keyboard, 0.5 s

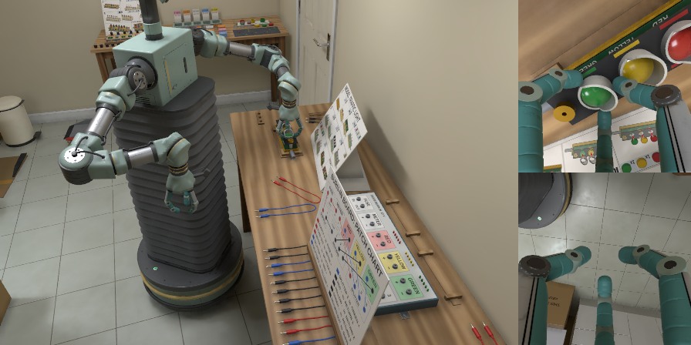R -290 909 1078, -2 100 -1, -9 -1 -100, 35, tips 0 -25 147, 22 13 147, -22 13 147. L 91 941 1609, -2 99 16, -14 -16 98, 43, tips 0 19 147, 30 -18 146, -30 -18 147. Base. Camera 1016, -2 58 81, 100 4 0

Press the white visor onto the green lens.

R> w1 x1 L> d2 r38 s16 i13 j2 thumb 0 0 -2
